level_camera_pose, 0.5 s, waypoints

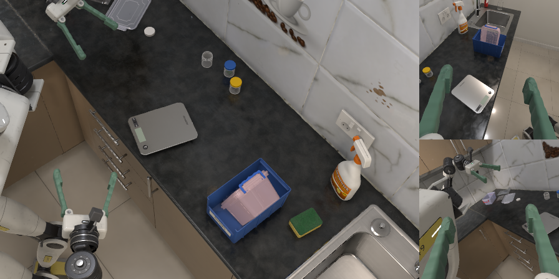R -246 1194 576, -12 10 99, 96 25 9, 124. L -263 1201 1027, 71 50 -49, -61 7 -79, 124. Camera 1646, 5 86 50, 100 -6 0
R439798394488510599596525509124 L434800507571550451439507421124

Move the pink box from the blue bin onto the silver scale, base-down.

R448802395496519598596528499084
